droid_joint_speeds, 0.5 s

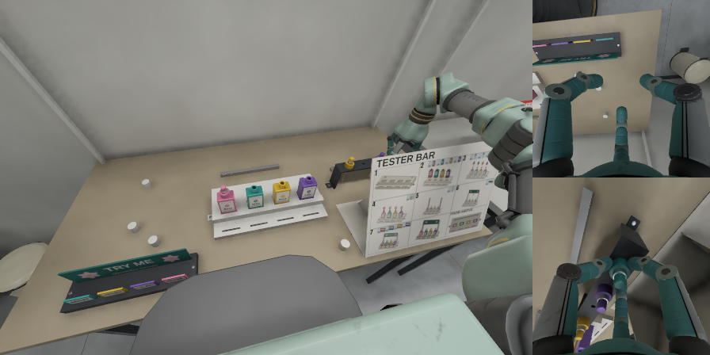R joints 94 60 -102 52 -115 102 -40, 520 -590 935, 0 0 -100, -100 0 0, 27, tips 0 -22 147, 17 10 148, -19 11 147. L joints 121 83 -94 114 -135 148 88, 335 459 1100, -1 0 -100, -42 91 0, 58, tips 0 37 147, 32 -18 146, -33 -18 147. Torso joints 363. Base. Head -12 48. Camera 102 -16 1396, 66 -14 -74, -21 -98 0

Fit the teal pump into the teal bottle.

[0.03, 0.00, -0.01, 0.00, -0.01, 0.02, -0.01, 0.94, 0.000, 0.017, -0.009, -0.022, -0.013, -0.016, 0.023, -0.014, -0.014, 0.00, 0.00, 0.00, 0.00, 0.00, 0.00, 0.00, 0.59, 0.000, 0.000, 0.000, 0.000, 0.000, 0.000, 0.000, 0.000, 0.000, 0.000, 0.000, 0.000, 0.000, 0.00, 0.00]
